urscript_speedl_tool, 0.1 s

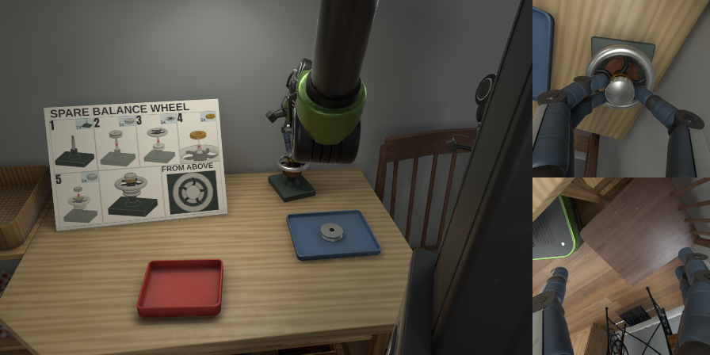R 493 520 770, 0 100 0, 37 0 93, 126, tips 0 -75 146, 12 74 147, -12 74 147. L 83 515 965, 0 100 -1, -40 1 92, 31, tips 0 25 146, 12 -24 147, -12 -24 147. Base. Camera 640, 1 53 85, 100 -2 0

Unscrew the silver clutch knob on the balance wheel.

speedl(in_tool([0.000, 0.000, 0.000, 0.00, 0.00, 0.00]), a=5) # right
rq_move(0) # right
set_thumb([0.000, 0.000, 0.000]) # right
set_index([0.000, 0.000, 0.000]) # right
set_middle([0.000, 0.000, 0.000]) # right
speedl(in_tool([0.001, -0.005, -0.006, 0.00, 0.00, 0.00]), a=5) # left
rq_move(226) # left
set_thumb([0.000, -0.058, -0.029]) # left
set_index([0.000, 0.057, -0.020]) # left
set_middle([0.000, 0.054, -0.019]) # left
set_base([0.000, 0.000, 0.00])
